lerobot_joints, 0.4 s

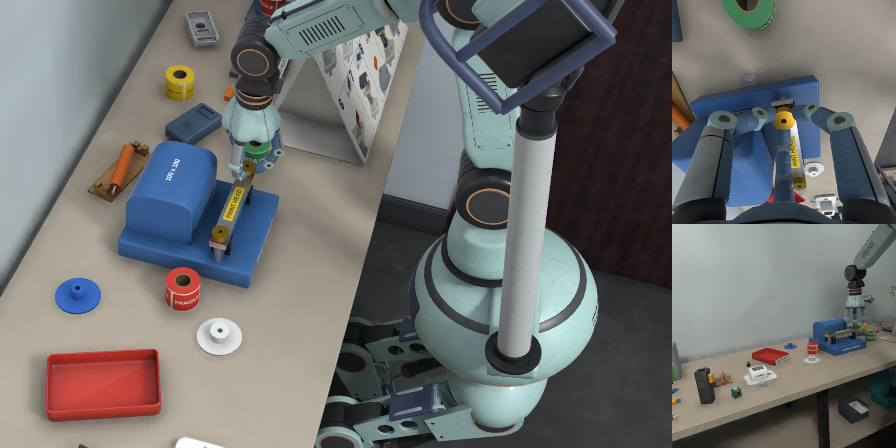R joints 1 1 118 0 50 -137, 367 -6 107, 0 0 -100, -72 70 0, 20, tips 0 -18 145, 15 9 145, -16 8 145. Torso joints 166. Camera 182 1252 1354, 1 -68 -73, -98 -16 13
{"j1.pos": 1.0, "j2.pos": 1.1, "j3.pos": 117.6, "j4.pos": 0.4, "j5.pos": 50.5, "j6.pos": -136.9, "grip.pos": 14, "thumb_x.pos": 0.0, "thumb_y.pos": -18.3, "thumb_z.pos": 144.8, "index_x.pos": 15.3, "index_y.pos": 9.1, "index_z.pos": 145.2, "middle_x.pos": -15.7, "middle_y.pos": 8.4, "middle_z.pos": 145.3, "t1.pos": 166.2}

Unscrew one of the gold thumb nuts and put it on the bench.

{"j1.pos": 1.1, "j2.pos": 1.1, "j3.pos": 117.3, "j4.pos": 0.3, "j5.pos": 50.9, "j6.pos": -172.6, "grip.pos": 4, "thumb_x.pos": 0.0, "thumb_y.pos": 1.0, "thumb_z.pos": 134.1, "index_x.pos": -8.7, "index_y.pos": -6.0, "index_z.pos": 128.2, "middle_x.pos": 10.3, "middle_y.pos": -3.7, "middle_z.pos": 128.3, "t1.pos": 166.3}
